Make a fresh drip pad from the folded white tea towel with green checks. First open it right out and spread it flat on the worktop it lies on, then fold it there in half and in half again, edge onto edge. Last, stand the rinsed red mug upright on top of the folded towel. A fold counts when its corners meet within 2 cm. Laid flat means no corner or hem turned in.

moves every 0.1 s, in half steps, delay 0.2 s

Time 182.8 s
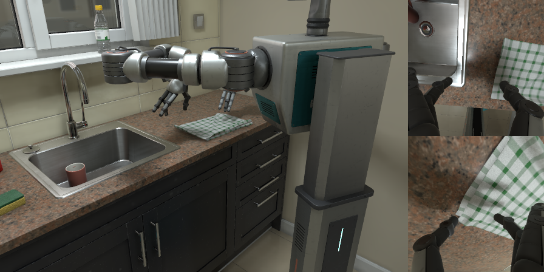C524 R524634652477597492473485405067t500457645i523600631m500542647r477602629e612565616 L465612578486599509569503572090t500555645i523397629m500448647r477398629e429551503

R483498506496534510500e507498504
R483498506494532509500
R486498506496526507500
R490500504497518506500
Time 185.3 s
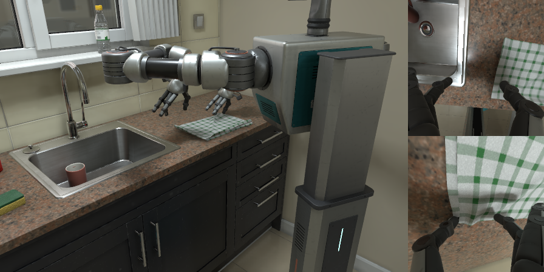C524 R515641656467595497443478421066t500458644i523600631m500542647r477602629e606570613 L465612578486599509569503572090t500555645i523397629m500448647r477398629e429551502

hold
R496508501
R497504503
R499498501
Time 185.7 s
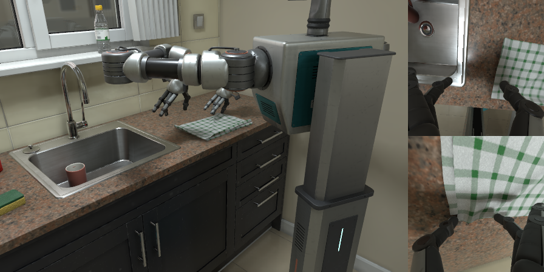C524 R514641656467595497443478421067t500457645i523600631m500542647r477602629e604570612 L465612578486599509569503572090t500555645i523397629m500448647r477398629e429551502

R499488501
R501476501
R511464494t500501500e529474516
R521462490
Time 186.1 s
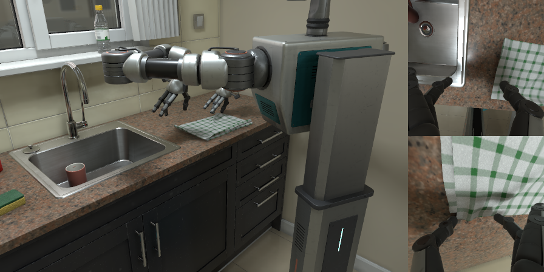C524 R514639657467594496443477421069t500455645i523600631m500542647r477602629e604569613 L465613578486599509569503572090t500555645i523397629m500448647r477398629e429551502

R517476491
hold
hold
hold
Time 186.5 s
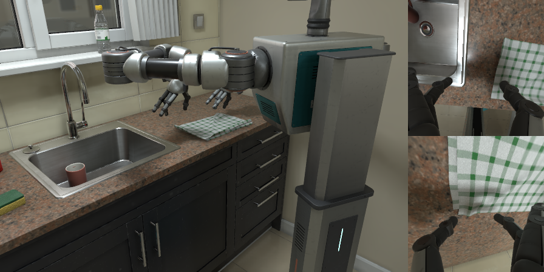C524 R517633655467594496444477421068t500456645i523600631m500542647r477602629e610566616 L465612578486599509569503572090t500555645i523397629m500448647r477398629e429551502

R500500500
hold
hold
R501500501
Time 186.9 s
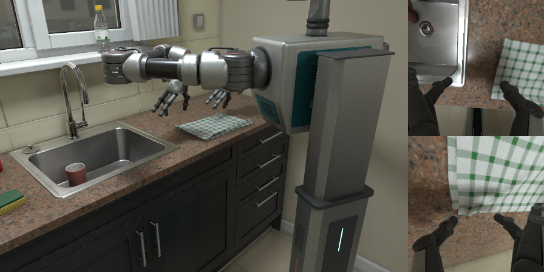C524 R517633655467594496444477421068t500456645i523600631m500542647r477602629e610566616 L465613578486599509569503572090t500555645i523397629m500448647r477398629e429551502

hold
hold
hold
R504506496
R508512491
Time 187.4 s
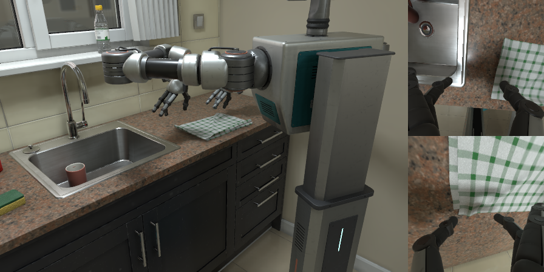C524 R517633655467594496444477421068t500456645i523600631m500542647r477602629e610566616 L465613578486599509569503572090t500555645i523397629m500448647r477398629e429551502

R515524484
R519532480
R514530486
R506524494
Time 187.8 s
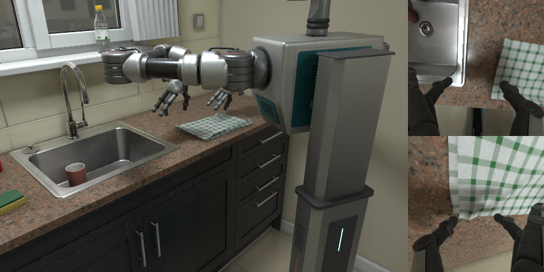C524 R519637653467594496444477421068t500456645i523600631m500542647r477602629e615568617 L465613578486599509569503572090t500555645i523397629m500448647r477398629e429551502

R500518497
R499512499
R500512500t500501500
hold
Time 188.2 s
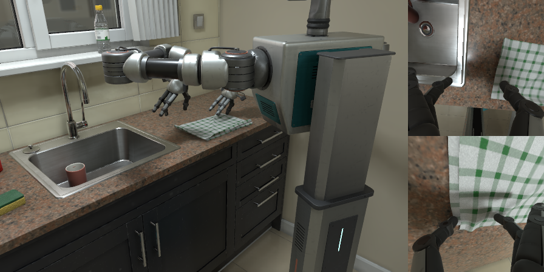C524 R521641651467594497444477421067t500456645i523600631m500542647r477602629e616570617 L465612578486599509569503572090t500555645i523397629m500448647r477398629e429551502

R499510499
hold
hold
R494510500
R490510502
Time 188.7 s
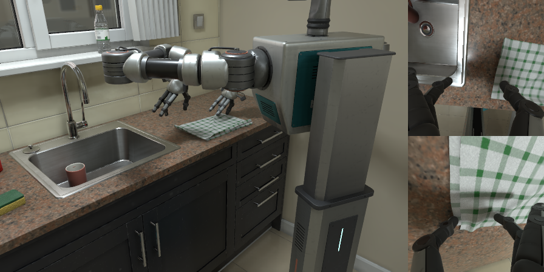C524 R521641651467594497443478420067t500457645i523600631m500542647r477602629e616570617 L465612578486599509569503572090t500555645i523397629m500448647r477398629e429551502

R486510503
R485510505
R485510505t500499501
R486508503
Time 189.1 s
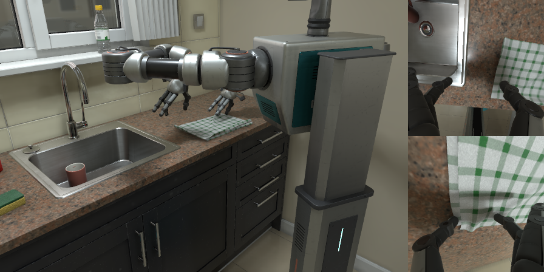C524 R519641652468595497443478421066t500458645i523600631m500542647r477602629e613570616 L465612578486599509569503572090t500555645i523397629m500448647r477398629e429551503

R487510504
R487510504
hold
Rt500498500
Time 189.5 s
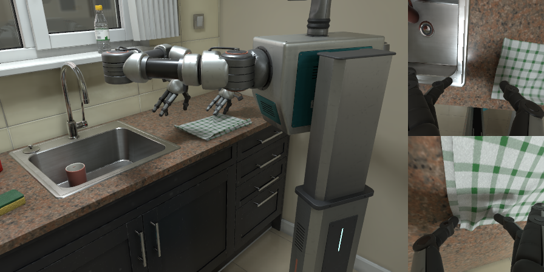C524 R517641653468595497443478421066t500458645i523600631m500542647r477602629e610570615 L465612578486599509569503572090t500555645i523397629m500448647r477398629e429551502

R497510500497500503500
hold
R499510501
R499508501
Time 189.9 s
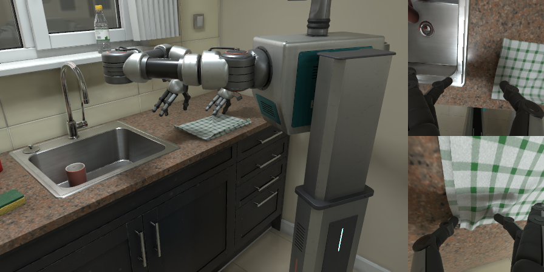C524 R516641653467594497443478421067t500457645i523600631m500542647r477602629e610570615 L465612578486599509569503572090t500555645i523397629m500448647r477398629e429551502

R499502501
R499496501t500498501
R499486501
R503474503i500502498e504480507
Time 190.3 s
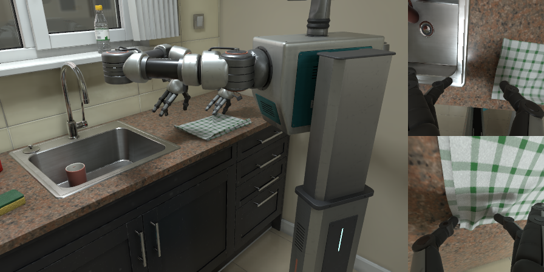C524 R516641653467594497443477421068t500456645i523600631m500542647r477602629e610570615 L465613578486599509569503572090t500555645i523397629m500448647r477398629e429551502

R526458514503494500500t500505499m500494499r500499501
R551450527507488498500t500502500m500499500r500501500
R570468543513482496500t500502500m500496500r500500501
R577492550515474493500i500504496m500502500r500500499
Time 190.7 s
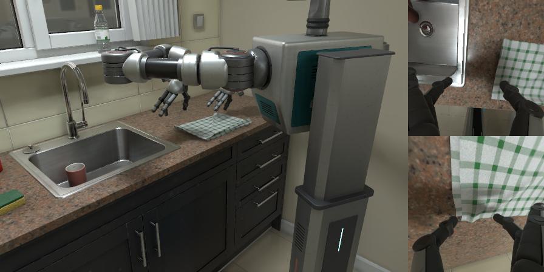C524 R522633656467594498447479418063t500457645i523600632m500539647r477603629e616565618 L465613578486599509569503572090t500555645i523397629m500448647r477398629e429551502

R574504550517468494500r500499500
R567508546517468494500i500503497r500501499e541494509
R559510537513468498500e538496506
R550510529509466503500
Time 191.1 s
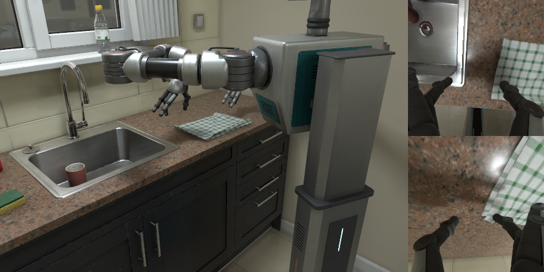C524 R538633667471596503466492406065t500458645i523600632m500540647r477602629e627563620 L465613578486599509569503572090t500555645i523397629m500448647r477398629e429551502

R540514522504464504500i500503498
R533516518501464504500
R531516516500464506500i500504497
R531516516500462506500i500502498
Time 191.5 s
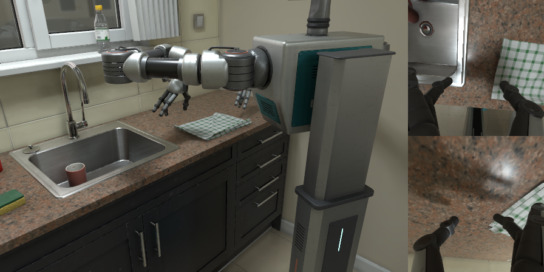C524 R547635672468595499492496400065t500458645i523601631m500541647r477603629e632565621 L465612578486599509569503572090t500555645i523397629m500448647r477398629e429551502

R531514516502462507500
R529514514502464507500i500501499
R524512509499472504500
R516508507500482503500
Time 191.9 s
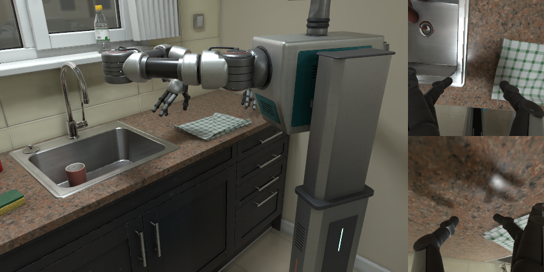C524 R554639676465593488523497403065t500458645i523601631m500541647r477603629e632569620 L465612578486599509569503572090t500555645i523397629m500448647r477398629e429551502

R507504504501492501500
hold
hold
R483494472505494486500t500497500m500503500
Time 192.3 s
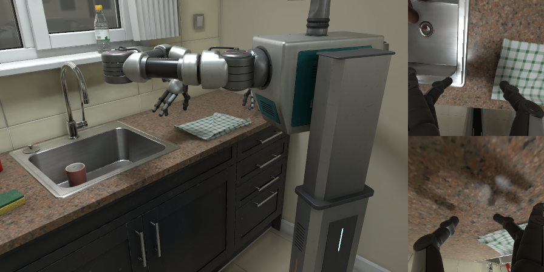C524 R556640676465593486529497404065t500458645i523601630m500541647r477603629e631570620 L465613578486599509569503572090t500555645i523397629m500448647r477398629e429551502

R466490443509488473500t500495500m500505500e487472504
R461488431511486469500m500505500e475466503
R461488431511484469500
R459488433509486470500
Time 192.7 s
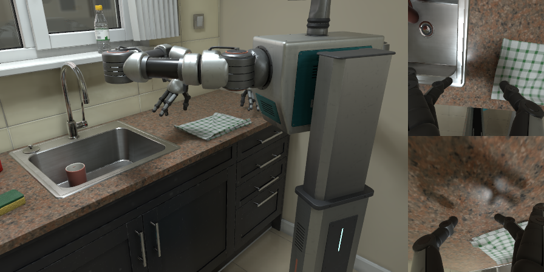C524 R551638667480598490535498406072t500454645i523602630m500544647r477603629e629565620 L465613578486599509569503572090t500555645i523397629m500448647r477398629e429551503

R459492433509488473500
R458502426507490481500
R455510423504494490500
R466520443
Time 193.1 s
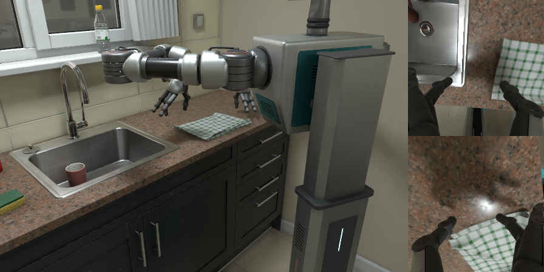C524 R542637651500600497543497410075t500453645i523602630m500546647r477603629e620562619 L465613578486599509569503572090t500555645i523397629m500448647r477398629e429551503

R480526466e486508495
R493528487
R497524497
R500520500
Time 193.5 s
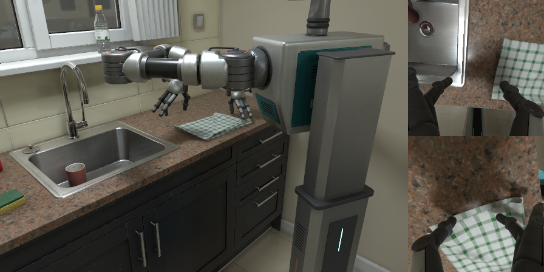C524 R537642643502600497544497410075t500453645i523602630m500546647r477603629e616564618 L465613578486599509569503572090t500555645i523397629m500448647r477398629e429551502

R500514500
Rt500499500
hold
hold
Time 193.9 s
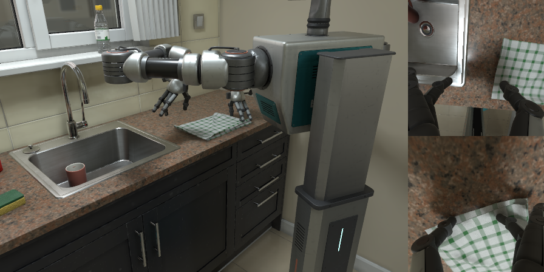C524 R537643643501600498544497410075t500453645i523602630m500545646r477603629e615565617 L465612578486599509569503572090t500555645i523397629m500448647r477398629e429551502

R501510499t500496500m500504501
R503510497499498499500
R504510496499496499500t500493500m500507501
R504510496499496499500t500495500m500506501
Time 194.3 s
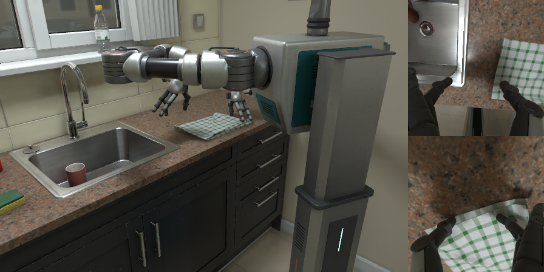C524 R537643642501600497544497410077t500451645i523602630m500546646r477603629e616565618 L465612578486599509569503572090t500555645i523397629m500448647r477398629e429551502

R506510497499496499500t500491500m500511500
R507510496500496500500t500495500m500508500
R506510494t500490499m500514499
R506510497499498499500t500495499m500510499
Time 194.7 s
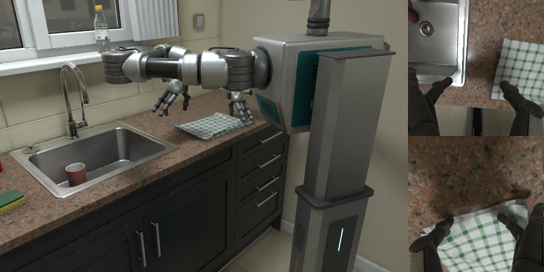C524 R538643641502600497547497412085t500446645i523602630m500549647r477603629e617565618 L465613578486599509569503572090t500555645i523397629m500448647r477398629e429551502

R506510497499496499500t500490499m500515499
R506510497t500490499m500512499
R504508499t500491499m500509499
Rt500493499
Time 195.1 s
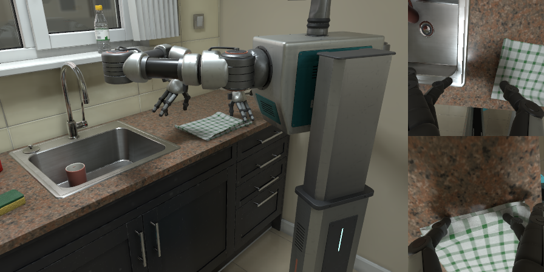C524 R539644640502600498549497413104t500440644i523602630m500562646r477603629e618565618 L465612578486599509569503572090t500555645i523397629m500448647r477398629e429551502

Rt500494499m500503499
Rt500505501i500501499m500497501r500499501
Rt500511502i500499501m500489502r500496504
R500508503t500515502i500495504m500483503r500494505
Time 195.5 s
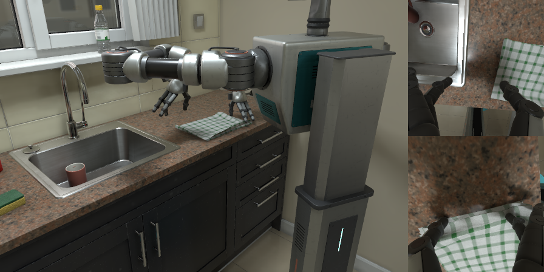C524 R539644640502600498549497413108t500437644i523601630m500563646r477603629e618565618 L465612578486599509569503572090t500555645i523397629m500448647r477398629e429551502

R500508503t500515502i500493506m500483502r500494505
R501510504t500512501i500493506r500494505
R500512506i500494505r500494505
R500512506t500508500i500495504m500491500r500493505
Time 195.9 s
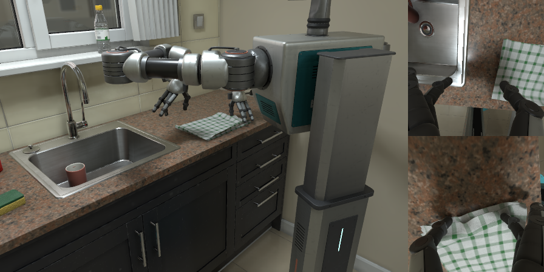C524 R539643641502600498549497413086t500448646i523595636m500552648r477597634e618565618 L465612578486599509569503572090t500555645i523397629m500448647r477398629e429551502

R499512504t500508500i500496503m500490500
Ri500497502m500493500
R501512501m500496500r500496503
Rt500504500i500501499m500498500r500497502
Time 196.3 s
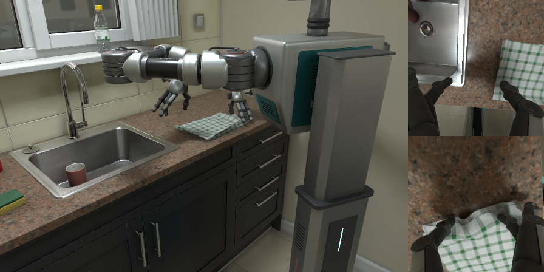C524 R538643642502600497549497413078t500452645i523590639m500548648r477590639e617565618 L465612578486599509569503572090t500555645i523397629m500448647r477398629e429551502

Ri500503498m500499500r500500499
Ri500504497r500506496
Rt500502500i500504497m500500499r500510493
Ri500505496r500511492
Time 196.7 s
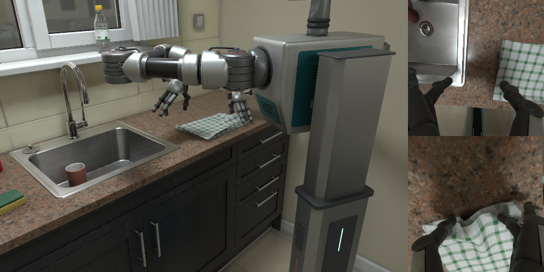C524 R538643642502600497549497413077t500453645i523592638m500548647r477587642e617565618 L465612578486599509569503572090t500555645i523397629m500448647r477398629e429551502

Ri500507494r500508494
Ri500508494r500506495
Rm500500501
Ri500506495r500503497
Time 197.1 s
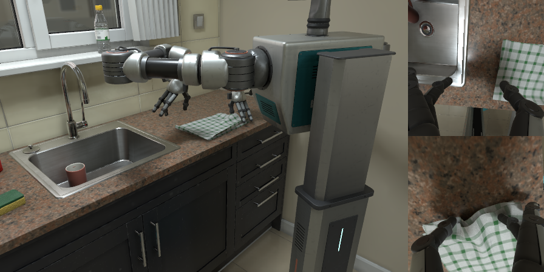C524 R538643642502600498549497413078t500453645i523594636m500549646r477597634e617565618 L465612578486599509569503572090t500555645i523397629m500448647r477398629e429551502

Rr500504496
R503510500t500499500i500503497m500501500
R503510497t500494500i500504496m500505500r500502498
R504510496499498499500t500489500m500508500
Rt500489500i500504496m500508500r500503498
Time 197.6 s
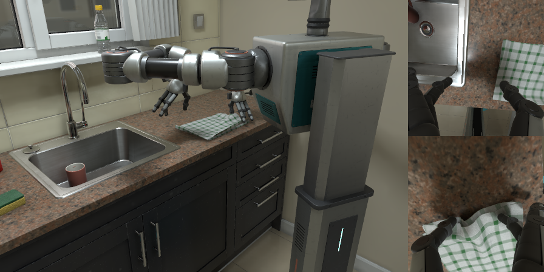C524 R538643642502600498549497413078t500453645i523598633m500549647r477597634e617565618 L465612578486599509569503572090t500555645i523397629m500448647r477398629e429551502

R503510497t500489500m500507500
R503510497t500492500i500506494
R503508497497498500500t500494499m500503500r500504497
R503508497r500504497
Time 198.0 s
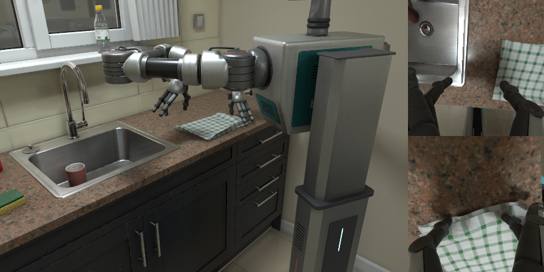C524 R539644641502600498549497413097t500442645i523598633m500557646r477597634e618565618 L465612578486599509569503572090t500555645i523397629m500448647r477398629e429551502

Ri500504496m500502500r500504496
R501508499r500503497
Rr500504496
Rt500500501m500501500r500504496
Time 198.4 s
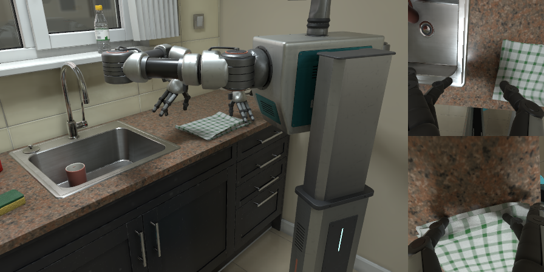C524 R539644640502600497550497413103t500438644i523598633m500558646r477599632e618565618 L465612578486599509569503572090t500555645i523397629m500448647r477398629e429551502

Rt500501501
R501502501t500502501
R501496501t500503501m500498500
R500484500t500507501i500502498m500491501r500502498
R500472500t500509501i500498502m500488501r500498502
R501464499t500501500i500504496m500502500r500504496
